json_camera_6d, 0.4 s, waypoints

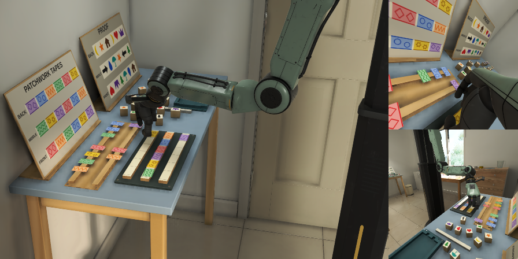R -171 4 1660, -8 88 47, -32 -47 82, 27, tips 22 25 128, 22 88 130, 8 52 90, -13 49 80. Base. Camera 1565, 3 -90 -43
{"arm": {"position": [-0.171, 0.004, 1.660], "rotation": [-0.943, 0.085, -0.323, -0.324, -0.470, 0.821], "gripper": 0.027, "thumb": [0.022, 0.025, 0.128], "index": [0.022, 0.088, 0.130], "middle": [0.008, 0.052, 0.090], "ring": [-0.013, 0.049, 0.080]}, "base": [0.000, 0.000, 0.000]}

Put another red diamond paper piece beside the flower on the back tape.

{"arm": {"position": [-0.208, 0.026, 1.619], "rotation": [-0.646, 0.303, -0.701, -0.761, -0.331, 0.558], "gripper": 0.027, "thumb": [0.022, 0.025, 0.128], "index": [0.022, 0.088, 0.130], "middle": [0.008, 0.052, 0.090], "ring": [-0.013, 0.049, 0.079]}, "base": [0.000, 0.000, 0.000]}
